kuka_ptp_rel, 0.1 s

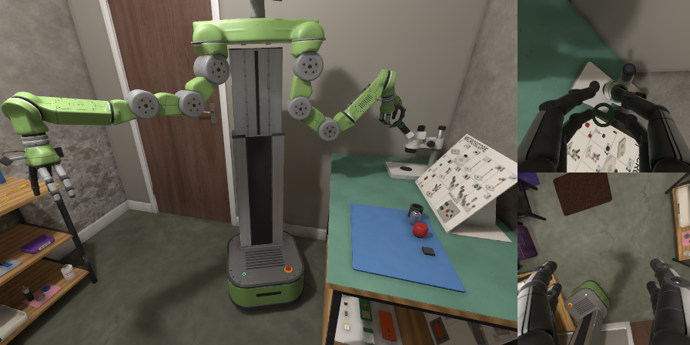R joints 58 44 40 17 147 121 -152, 432 -697 996, 15 3 -99, -58 -81 -11, 126, tips 18 -74 147, 18 74 147, -18 74 147, -18 -74 147. L joints 84 -10 51 98 108 134 -43, 37 663 1061, -32 52 -79, -12 80 58, 22, tips 19 19 147, 18 -19 147, -18 -22 147, -18 22 147. Torso joints 739. Base. Camera 1150 -123 1348, -90 9 -42, 11 99 -3

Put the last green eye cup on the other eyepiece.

L: PTP_REL {A1 3.17, A2 2.48, A3 -1.57, A4 -1.16, A5 2.75, A6 -2.01, A7 1.21}
L: SET_middle({middle_x 0.0, middle_y 1.0, middle_z -0.5})
